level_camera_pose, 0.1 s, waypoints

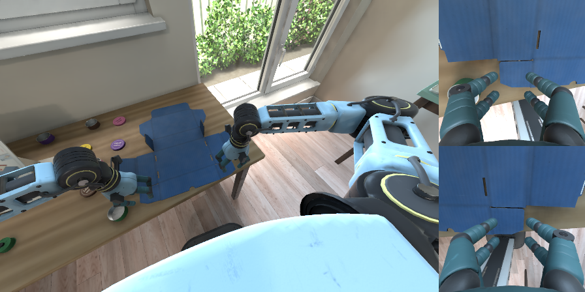R 43 494 260, -13 99 -4, 93 14 35, 45, tips 19 -30 131, 19 30 131, -19 30 131, -19 -30 131. L -262 493 145, 13 99 5, 93 -14 34, 43, tips 19 30 131, 19 -30 131, -19 -30 131, -19 30 131. Base. Head -20 55. Camera 535, 0 82 57, 100 0 0
R511623315487599496593514535045t500500500i500500500m500500500r500500500 L434623286513599505593486534043t500500500i500500500m500500500r500500500 B500500500 E500500

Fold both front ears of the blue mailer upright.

R509629315487599496593514535045r500499500 L436629286514599505593486535044t500501500m500501500r500501500
